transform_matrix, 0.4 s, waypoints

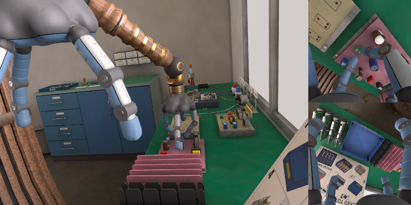R 709 -209 339, 0 0 -100, 0 100 0, 195, tips 0 -110 179, 109 0 179, 0 109 179, -109 0 179. L 607 388 52, 0 0 -100, 95 31 0, 18, tips 0 18 178, 145 0 159, 0 -19 179, -146 0 158. Base. Camera 973 -407 428, -50 83 -25, 87 48 -13
right matrix: -1.000 0.001 -0.002 0.709 0.001 1.000 0.000 -0.209 0.002 0.000 -1.000 0.339; gripper: 0.195; thumb: 0.000 -0.110 0.179; index: 0.109 0.000 0.179; middle: 0.000 0.109 0.179; ring: -0.109 0.000 0.179
left matrix: -0.310 0.951 -0.002 0.607 0.951 0.310 0.000 0.388 0.001 -0.002 -1.000 0.052; gripper: 0.018; thumb: 0.000 0.018 0.178; index: 0.145 0.000 0.159; middle: 0.000 -0.019 0.179; ring: -0.146 0.000 0.158
base: 0.000 0.000 0.000

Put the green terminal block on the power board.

right matrix: -1.000 0.001 -0.003 0.709 0.001 1.000 0.000 -0.209 0.003 0.000 -1.000 0.339
left matrix: -0.319 0.948 -0.003 0.607 0.948 0.319 0.000 0.388 0.001 -0.003 -1.000 0.040; gripper: 0.017; thumb: 0.000 0.019 0.179; index: 0.146 0.000 0.158; middle: 0.000 -0.018 0.179
